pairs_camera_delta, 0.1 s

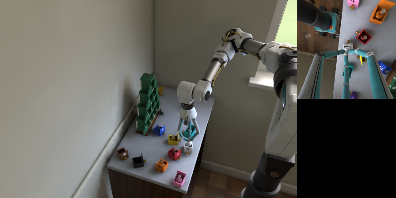R 209 202 1367, 12 82 55, -73 -30 61, 9, tips 0 -11 199, 9 5 200, -10 5 200. Base. Camera 1912, -1 -77 -64

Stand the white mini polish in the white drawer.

position x=+1 y=+23 z=+18 rotation rx=+0.7 ry=-0.7 rz=+0.8 grip=-9 thumb thumb_x=+0 thumb_y=+8 thumb_z=-3 index index_x=-13 index_y=-6 index_z=-5 middle middle_x=+13 middle_y=-6 middle_z=-5 | base forward=+0 left=+0 turn_left=+0.0
